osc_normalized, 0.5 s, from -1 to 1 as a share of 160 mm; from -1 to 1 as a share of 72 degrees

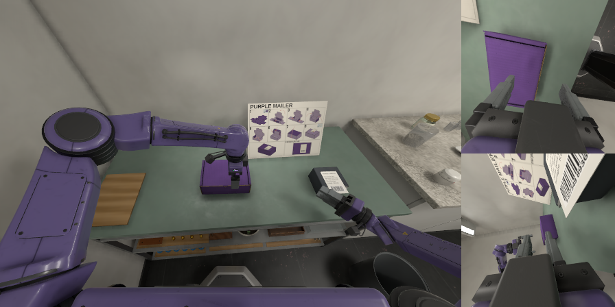R 422 -370 963, 70 71 -8, -3 -8 -100, 30. L 476 -15 1009, 3 0 -100, -100 -3 -3, 94. Base. Head 0 49. Camera 128 0 1535, 66 0 -75, 0 -100 0

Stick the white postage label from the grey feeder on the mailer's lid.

[-0.212, -0.516, -0.098, 0.047, -0.025, -0.186, 0.28, 0.000, 0.000, 0.000, 0.000, 0.000, 0.000, -1.00, 0.000, 0.000, 0.000, 0.000, 0.000]
